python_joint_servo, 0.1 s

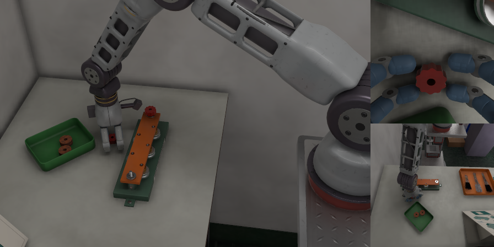R joints 21 62 86 1 33 -133, 813 -226 2, 0 1 -100, -35 94 1, 30, tips 18 -23 131, 18 23 131, -18 22 130, -18 -23 130. Torso joints 506. Base. Camera 441 735 972, 13 -73 -67, -99 -16 -2
arm.servo_j([0.372, 1.083, 1.496, 0.010, 0.568, -2.313])
arm.gripper.move(0.030)
arm.move_thumb(0.018, -0.023, 0.131)
arm.move_index(0.018, 0.023, 0.131)
arm.move_middle(-0.018, 0.022, 0.130)
arm.move_ring(-0.018, -0.023, 0.130)
torso.move(0.506)
base.move(0.000, 0.000, 0.000)

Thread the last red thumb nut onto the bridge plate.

arm.servo_j([0.372, 1.086, 1.494, 0.010, 0.569, -2.304])
arm.move_index(0.018, 0.024, 0.131)
